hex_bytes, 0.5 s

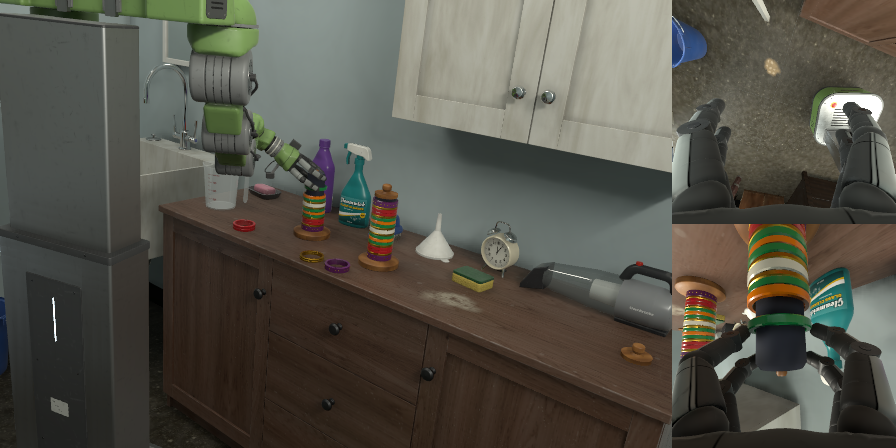R -15 467 1839, 82 56 11, -12 -1 99, 66, tips 18 -45 147, 18 37 147, -18 32 146, -18 -31 146. L -727 588 1770, 0 100 0, 92 0 -39, 126, tips 18 74 147, 18 -74 147, -18 -74 147, -18 74 147. Base. Camera 646, 3 31 95, 100 -9 0

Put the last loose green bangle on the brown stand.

87E803854800800800995800800800800800800800800800800800800800800800800800800000800800800800800800800800800800800800800800800
